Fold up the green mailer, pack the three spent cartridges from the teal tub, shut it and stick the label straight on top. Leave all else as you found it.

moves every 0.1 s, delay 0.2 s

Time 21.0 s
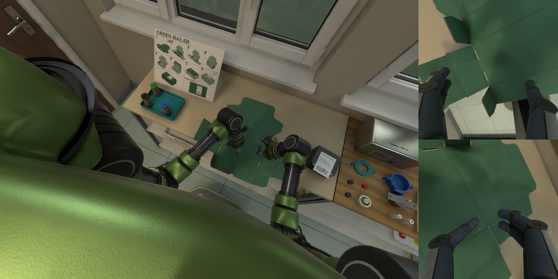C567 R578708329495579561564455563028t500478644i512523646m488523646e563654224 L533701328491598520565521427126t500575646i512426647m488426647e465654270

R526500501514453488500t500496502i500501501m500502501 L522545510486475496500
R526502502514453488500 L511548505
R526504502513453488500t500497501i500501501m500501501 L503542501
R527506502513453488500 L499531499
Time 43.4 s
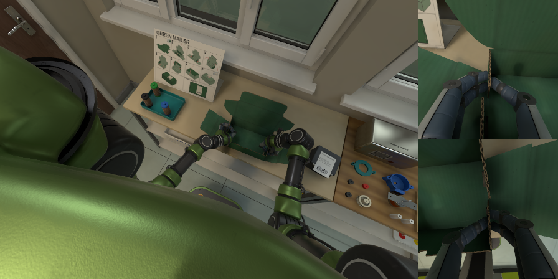C567 R582713322502600503592499460000t500495643i512509647m488508646e566653233 L533715357532549581592506461000t500509644i512494645m488495646e452653255

hold
Lt500480489i500517492
L499504498
hold
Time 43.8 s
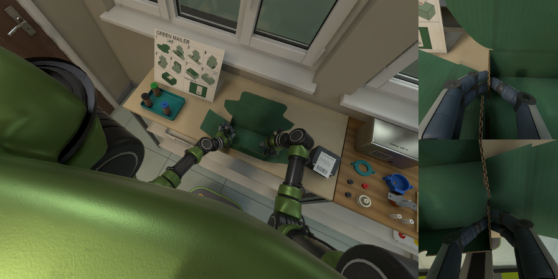C567 R582714322502600503592499460000t500495643i512509647m488508646e566653233 L533715357531547583592508461000t500509644i512493645m488495646e452653255

Rt500510495i500489495m500492497
Rt500499500i500499500m500499500
Rt500499500i500501500m500501500
Rt500498500i500503500m500503500
Rt500497500i500504500m500504500
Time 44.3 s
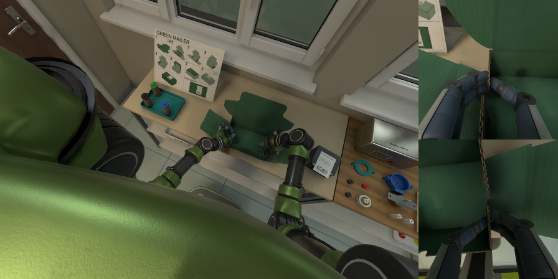C567 R582714322502600503592499460000t500493644i512509647m488509646e566653233 L533715357531547583592508461000t500509644i512494645m488495646e452653255

Rt500491500i500509499m500508500
Rt500482501i500516499m500516500
Rt500478502i500519500m500520501
Rt500483501
